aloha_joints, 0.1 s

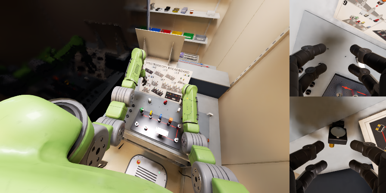R joints -13 27 13 65 132 100 97, 687 -130 67, 41 -21 -89, 43 90 -1, 40, tips 18 -28 146, 18 27 146, -18 27 146, -18 -26 146. L joints 10 30 52 25 129 135 -126, 633 296 171, 0 0 -100, 41 -91 0, 37, tips 18 27 146, 18 -26 146, -18 -26 146, -18 26 146. Torso joints 780. Base. Camera 104 30 759, 56 24 -80, 39 -92 0
[0.176, 0.518, 0.909, 0.433, 2.258, 2.360, -2.204, 0.29, 0.018, 0.027, 0.146, 0.018, -0.026, 0.146, -0.018, -0.026, 0.146, -0.018, 0.026, 0.146, -0.233, 0.466, 0.232, 1.126, 2.297, 1.753, 1.687, 0.31, 0.018, -0.028, 0.146, 0.018, 0.027, 0.146, -0.018, 0.027, 0.146, -0.018, -0.026, 0.146, 0.780, 0.000, 0.000, 0.000]

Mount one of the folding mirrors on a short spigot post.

[0.177, 0.515, 0.912, 0.434, 2.257, 2.362, -2.205, 0.29, 0.018, 0.027, 0.146, 0.018, -0.026, 0.146, -0.018, -0.026, 0.146, -0.018, 0.026, 0.146, -0.218, 0.483, 0.202, 1.096, 2.351, 1.689, 1.691, 0.17, 0.018, -0.023, 0.145, 0.018, 0.020, 0.144, -0.018, 0.019, 0.144, -0.018, -0.020, 0.145, 0.781, 0.000, 0.000, 0.000]
